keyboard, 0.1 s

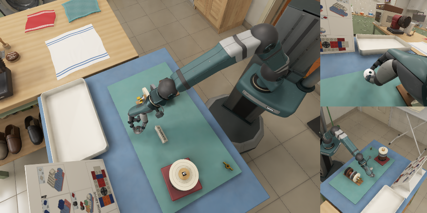R -132 713 266, -11 87 -49, -97 0 23, 10, tips 16 28 124, 16 63 126, 7 44 65. Base. Camera 1647, -4 89 46, 100 4 0

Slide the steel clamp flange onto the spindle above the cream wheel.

> d14 r18 s15 q1 x10 thumb 0 1 0 index 0 -2 -1
